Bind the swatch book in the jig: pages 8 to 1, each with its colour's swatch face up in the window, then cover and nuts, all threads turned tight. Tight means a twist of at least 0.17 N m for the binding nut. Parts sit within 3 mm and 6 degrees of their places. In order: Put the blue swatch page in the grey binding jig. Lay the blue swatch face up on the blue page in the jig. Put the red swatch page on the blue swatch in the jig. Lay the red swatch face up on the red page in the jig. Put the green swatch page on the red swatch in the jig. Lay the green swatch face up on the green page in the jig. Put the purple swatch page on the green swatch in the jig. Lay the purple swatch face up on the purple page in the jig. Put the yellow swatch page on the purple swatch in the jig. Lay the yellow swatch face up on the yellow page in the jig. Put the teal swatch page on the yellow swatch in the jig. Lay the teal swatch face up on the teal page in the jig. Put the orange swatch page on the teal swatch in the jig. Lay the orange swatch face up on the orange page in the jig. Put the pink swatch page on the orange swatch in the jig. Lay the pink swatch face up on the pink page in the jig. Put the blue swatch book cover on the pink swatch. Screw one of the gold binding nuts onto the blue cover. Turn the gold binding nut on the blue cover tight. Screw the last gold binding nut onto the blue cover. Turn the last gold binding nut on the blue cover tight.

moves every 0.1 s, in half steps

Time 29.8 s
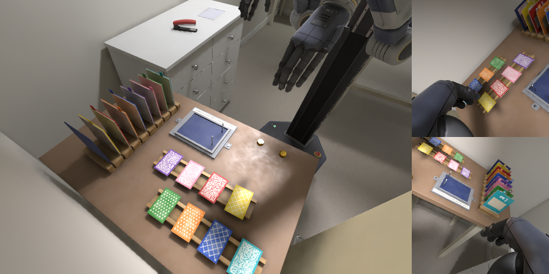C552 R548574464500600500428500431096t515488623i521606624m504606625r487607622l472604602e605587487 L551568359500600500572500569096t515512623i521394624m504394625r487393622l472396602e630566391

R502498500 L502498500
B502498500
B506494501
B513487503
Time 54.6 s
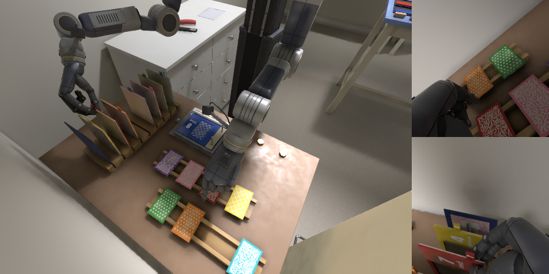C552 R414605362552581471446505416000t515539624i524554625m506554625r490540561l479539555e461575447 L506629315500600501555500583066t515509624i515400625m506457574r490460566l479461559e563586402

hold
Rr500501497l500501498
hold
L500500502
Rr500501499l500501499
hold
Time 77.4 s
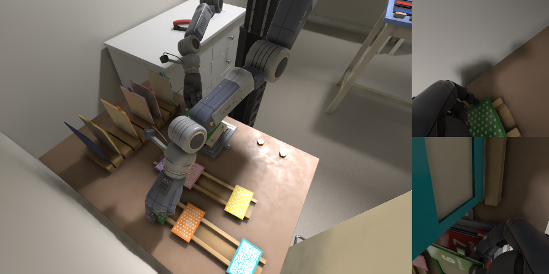C552 R489627389530512405479598506000t516538624i524554626m508552624r490543556l478541551e505578508 L471637302500600501552500585057t515502625i515404626m506457569r490459561l478460555e541572378

hold
R502498502508500502500t499510496i499496498m499494497
R502496502514502505500t500501500i500499500m500499500
R500496502516504507500t500499500i500502500m500501500
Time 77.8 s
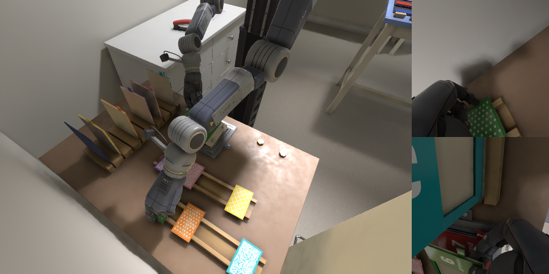C552 R489627389528520406477596513002t516537625i524555626m508553625r490543556l478541551e506579507 L471637302500600501553500585057t515502625i515404626m506457569r490459561l478460555e541572378

R500498504520504507500t500498500i500503500m500503500
R498502508525504509500t500497500i500504500m500504500
R495504512527506510500t499494500i500507500m500508500r500499502l500500502 L500496502
R489502525522504507500t499496500i500505500m499507500r500498504l500499504 L502480504
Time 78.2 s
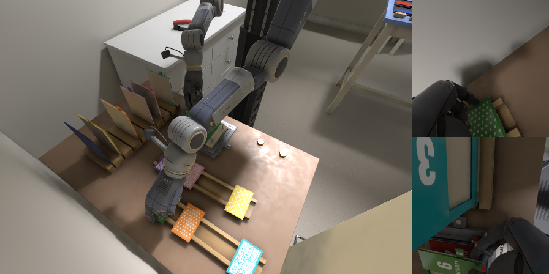C552 R488628391523538411472591532013t516532625i524561626m508560625r490542557l478541552e506580503 L471637302500600501552500585057t515502625i515404626m506457569r490459561l478460555e541572378

R484496535512502505500r500499503l500499502 L504462508
R484486541504496506500r500499506l501498503 L512456531
R488474541498490508500l501499503 L522456561
R498446534495478516500r500499505l501499503 L531470588
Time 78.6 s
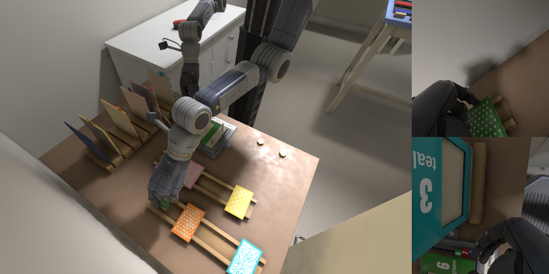C552 R485624400525542413465588532016t515531625i524563626m507562625r490541564l478539557e509578507 L474627311499600500552500585057t515502625i515404626m506457569r490459561l478460555e545577384

R506418528494464526500r500500502l501499502 L538484606500502500500
R508394526490454535500r500500502l500500502e486484537 L541490614
R501382524488448541500e478486535 L541490616500502498500
R471386514482452539500e479498513 L541492616
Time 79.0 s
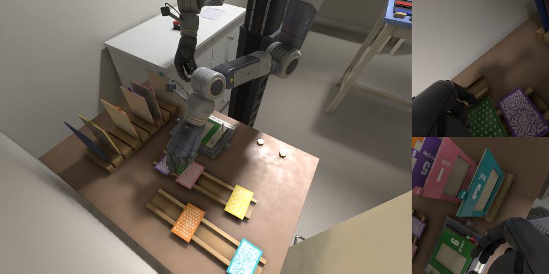C552 R485601405543545422435576508016t515531625i524563626m507562625r490540566l478539559e507574515 L483625335500600499554501584057t515502625i515404626m506457569r490459561l478460555e559585400

R434398502478458535500l501500501 L541492614500502500500
R405418488476466530500 L541492614502502500500
R390440477475470526500 L539492614502502498500
R382462471480466531500 L536502602500502498500
